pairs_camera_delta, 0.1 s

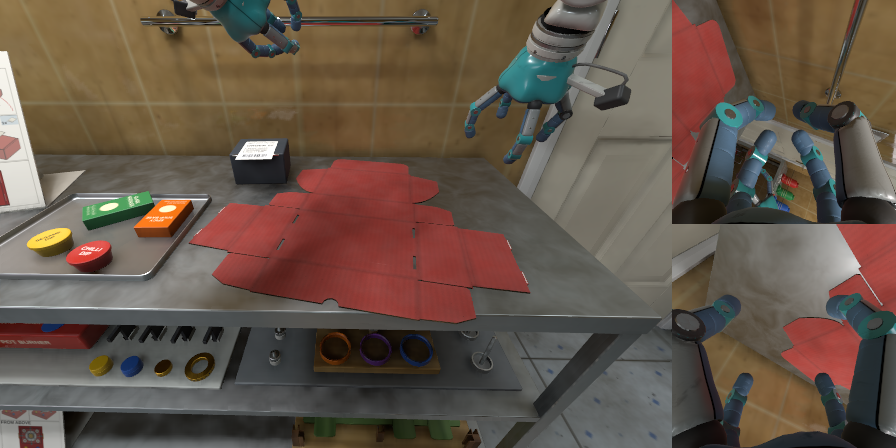R 271 -145 445, 8 52 85, -98 -12 17, 90, tips 0 -52 123, 51 0 123, 0 51 123, -51 0 123. L -77 -289 430, 47 -12 87, -55 -81 19, 24, tips 0 19 124, 19 0 123, 0 -19 123, -19 0 123. Base. Head 0 34. Camera 1056, 0 -82 -57

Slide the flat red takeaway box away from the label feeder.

R: position x=+0 y=+0 z=+0 grip=+1 thumb thumb_x=+0 thumb_y=+0 thumb_z=+0 index index_x=+0 index_y=+0 index_z=+0 middle middle_x=+0 middle_y=+0 middle_z=+0 ring ring_x=+0 ring_y=+0 ring_z=+0 | L: position x=-44 y=+44 z=+25 rotation rx=-9.5 ry=-9.6 rz=+1.0 grip=+1 index index_x=+0 index_y=+0 index_z=+0 middle middle_x=+0 middle_y=+0 middle_z=+0 ring ring_x=-1 ring_y=+0 ring_z=+0 | base forward=+0 left=+0 turn_left=+0.0
